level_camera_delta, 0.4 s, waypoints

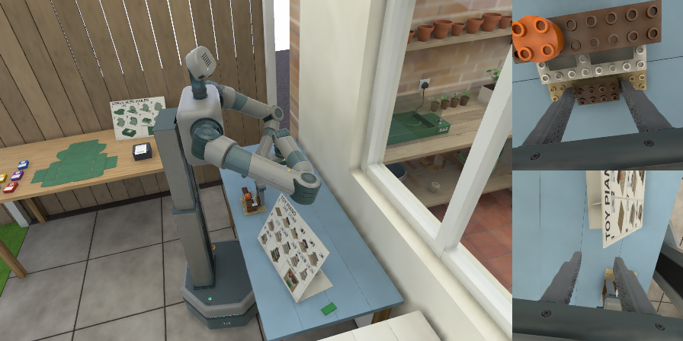R 62 1035 1259, 0 100 0, -97 0 -23, 50. L -62 1326 1462, -1 100 0, -24 0 97, 73. Base. Camera 1358, -4 60 80, 100 7 0

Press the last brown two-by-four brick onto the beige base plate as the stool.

R500500500501500501500 L500483500500500500500 B500500500
